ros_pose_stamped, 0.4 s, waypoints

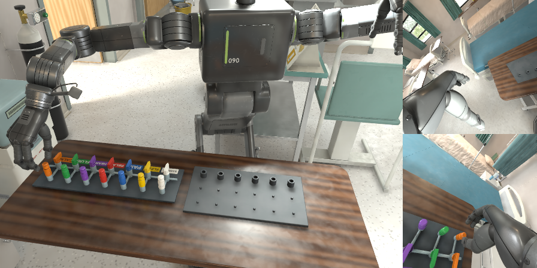R 389 -591 954, 1 0 -100, 90 -45 1, 31, tips 14 23 125, 24 70 125, 6 70 125, -10 41 63, -22 40 56. L 352 267 1227, 0 0 -100, -100 0 0, 96, tips 15 12 123, 21 -106 124, 4 -106 125, -13 -107 122, -28 -104 102. Base. Camera 1052 -239 1476, -82 8 -57, 9 100 0
right_pose: {position: {x: 0.3891, y: -0.5908, z: 0.9543}, orientation: {x: 0.850, y: 0.527, z: 0.002, w: 0.003}}
right_gripper: {position: 0.0314}
right_thumb: {thumb_x: 0.0145, thumb_y: 0.0235, thumb_z: 0.1245}
right_index: {index_x: 0.0237, index_y: 0.0702, index_z: 0.1255}
right_middle: {middle_x: 0.0058, middle_y: 0.0695, middle_z: 0.1252}
right_ring: {ring_x: -0.0098, ring_y: 0.0407, ring_z: 0.0628}
right_little: {little_x: -0.0215, little_y: 0.0397, little_z: 0.0565}
left_pose: {position: {x: 0.3515, y: 0.2672, z: 1.2265}, orientation: {x: -0.708, y: 0.707, z: 0.000, w: 0.000}}
left_gripper: {position: 0.0960}
left_thumb: {thumb_x: 0.0150, thumb_y: 0.0120, thumb_z: 0.1231}
left_index: {index_x: 0.0211, index_y: -0.1057, index_z: 0.1242}
left_middle: {middle_x: 0.0040, middle_y: -0.1062, middle_z: 0.1253}
left_ring: {ring_x: -0.0125, ring_y: -0.1069, ring_z: 0.1216}
left_little: {little_x: -0.0281, little_y: -0.1044, little_z: 0.1022}
base: {forward: 0.0000, left: 0.0000, turn_left: 0.000}

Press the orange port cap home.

right_pose: {position: {x: 0.4036, y: -0.6005, z: 0.9462}, orientation: {x: 0.848, y: 0.530, z: 0.002, w: 0.002}}
right_gripper: {position: 0.0322}
right_thumb: {thumb_x: 0.0146, thumb_y: 0.0229, thumb_z: 0.1245}
right_index: {index_x: 0.0237, index_y: 0.0705, index_z: 0.1255}
right_middle: {middle_x: 0.0058, middle_y: 0.0698, middle_z: 0.1252}
right_ring: {ring_x: -0.0098, ring_y: 0.0405, ring_z: 0.0658}
right_little: {little_x: -0.0217, little_y: 0.0403, little_z: 0.0577}
left_pose: {position: {x: 0.3525, y: 0.2671, z: 1.2263}, orientation: {x: -0.708, y: 0.707, z: 0.001, w: 0.000}}
